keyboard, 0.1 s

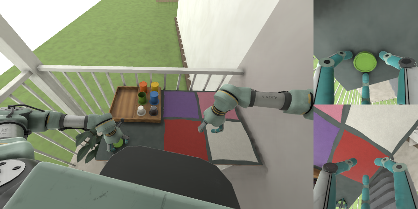R 258 555 287, 0 100 0, -5 0 -100, 49, tips 0 -33 147, 28 16 146, -28 17 146. L -228 690 258, 0 100 0, 100 0 10, 73, tips 0 45 147, 39 -22 147, -38 -22 147. Base. Head 12 52. Camera 705, 0 79 62, 100 0 0

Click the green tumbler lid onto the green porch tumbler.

L> x9
